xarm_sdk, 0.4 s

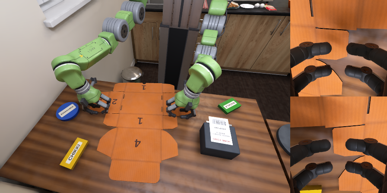R 675 -197 61, -6 20 -98, -27 94 21, 18, tips 18 -17 130, 18 17 131, -18 17 131, -18 -17 131. L 578 141 60, 5 -20 -98, -27 94 -21, 18, tips 18 17 130, 18 -17 130, -18 -17 130, -18 17 130. Base. Camera 945 148 597, -59 -26 -76, -35 93 -4
right.set_servo_cartesian([675.3, -197.2, 60.7, 168.1, -0.2, -164.0])
right.set_gripper_position(123)
right.move_thumb(18.4, -17.3, 130.4)
right.move_index(18.4, 16.9, 130.9)
right.move_middle(-18.4, 16.9, 130.9)
right.move_ring(-18.4, -16.9, 130.9)
left.set_servo_cartesian([578.0, 140.8, 59.6, -168.1, -0.2, -164.0])
left.set_gripper_position(123)
left.move_thumb(18.4, 17.2, 130.5)
left.move_index(18.4, -17.1, 130.4)
left.move_middle(-18.4, -17.1, 130.4)
left.move_ring(-18.4, 17.1, 130.4)
base.move(0.0, 0.0, 0.0)

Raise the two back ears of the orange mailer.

right.set_servo_cartesian([678.7, -191.1, 19.2, 168.1, -0.2, -164.0])
right.set_gripper_position(122)
right.move_thumb(18.4, -17.2, 130.4)
right.move_index(18.4, 17.5, 130.6)
right.move_middle(-18.4, 17.5, 130.6)
right.move_ring(-18.4, -17.5, 130.6)
left.set_servo_cartesian([579.1, 147.3, 19.5, -167.9, 0.0, -163.5])
left.set_gripper_position(122)
left.move_thumb(18.4, 17.7, 131.0)
left.move_index(18.4, -17.0, 129.7)
left.move_middle(-18.4, -17.0, 129.7)
left.move_ring(-18.4, 17.0, 129.7)
base.move(-0.3, 0.2, 0.0)
